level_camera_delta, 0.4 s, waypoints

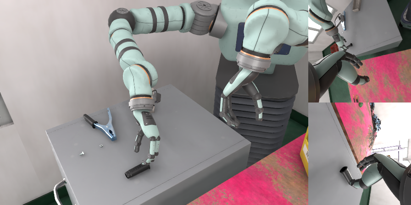R -59 515 510, -36 90 -25, 52 -2 -85, 40, tips 13 13 104, 18 65 105, 3 66 105. L 183 380 473, 32 84 -44, 84 -46 -27, 35, tips 12 -16 105, 18 -63 105, 4 -63 105. Camera 570, -3 57 82, 100 5 0

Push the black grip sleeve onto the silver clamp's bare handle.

R501538500501500500501t500500500i500499500m500500500 L501499500499502500501t500500500i500499500m500500500
